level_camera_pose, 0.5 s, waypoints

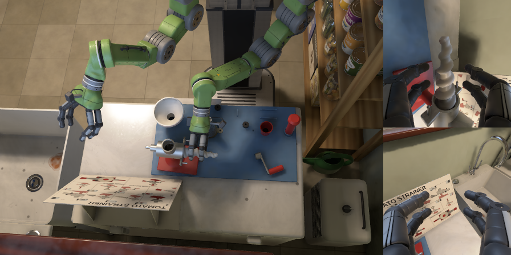R -457 1017 375, -46 58 -68, -83 0 56, 64, tips 18 -40 147, 18 40 146, -18 40 146, -18 -40 146. L -106 1288 367, -13 64 -75, -10 -77 -64, 64, tips 18 39 146, 18 -40 146, -18 -41 146, -18 39 147. Base. Camera 1424, -9 94 34, 99 10 0
R386754344454558432417500556064t500500500i500500500m500500500r500500500 L473822342487564425490423436064t500500500i500500500m500500500r500500500 B500500500

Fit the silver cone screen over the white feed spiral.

R386754344454557432417500556064 L476804354485568428500427431064
